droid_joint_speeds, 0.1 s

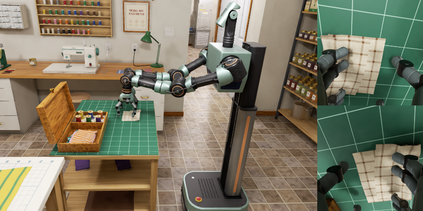R joints 55 -18 45 -10 -98 -160, 658 -58 896, 4 2 -100, -99 13 -4, 69, tips 0 -44 145, 12 43 147, -12 43 147. L joints 58 -19 39 -10 -96 -160, 663 45 896, 4 -1 -100, 99 9 4, 69, tips 0 44 145, 12 -42 146, -12 -43 147. Torso joints 700. Base. Camera 544 1492 1582, -5 -92 -40, -100 4 3

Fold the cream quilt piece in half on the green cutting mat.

[-0.01, 0.00, -0.05, 0.00, 0.06, 0.01, 0.45, 0.000, 0.000, 0.000, 0.000, 0.000, 0.000, 0.000, 0.000, 0.000, 0.00, 0.01, -0.06, 0.01, 0.06, 0.00, 0.44, 0.000, 0.000, 0.000, 0.000, 0.000, 0.000, 0.000, 0.000, 0.000, 0.000, 0.000, 0.000, 0.00]
